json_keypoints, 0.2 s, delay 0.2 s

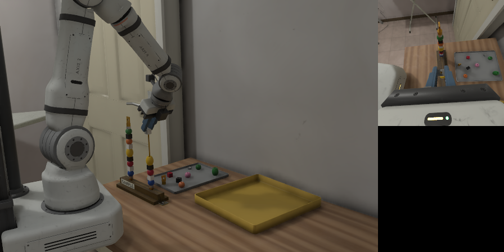R 372 207 261, -14 59 -80, 98 22 0, 17. Base. Camera -159 -1109 614, 45 86 -24, 88 -47 -3
{"arm": {"points": [388.2, 135.9, 356.1, 354.0, 202.6, 260.6, 389.7, 210.7, 260.5]}, "base": [0.0, 0.0, 0.000]}

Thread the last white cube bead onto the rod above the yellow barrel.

{"arm": {"points": [388.7, 135.6, 302.2, 356.0, 202.2, 206.5, 388.5, 209.5, 206.2]}}
